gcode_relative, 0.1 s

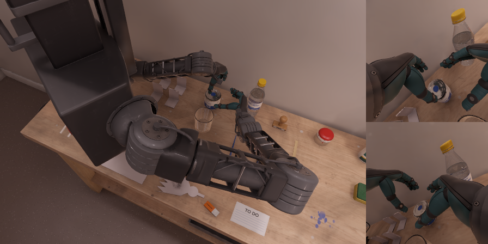R 478 -45 121, -19 90 -39, 98 21 0, 96, tips 15 -9 124, 21 103 125, 4 103 126, -13 104 122. L 484 22 142, 2 1 -100, -96 -28 -2, 81, tips 15 1 124, 21 -95 126, 4 -95 125, -12 -96 122. Base. Camera -51 -496 979, 31 44 -84, 82 -57 0

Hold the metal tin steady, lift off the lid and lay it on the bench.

T1 G91 G1 X4.0 Y3.1 Z-12.4
T2 G91 G1 X-1.0 Y4.1 Z-4.1 A0.0 B0.0 C0.0 S80.9
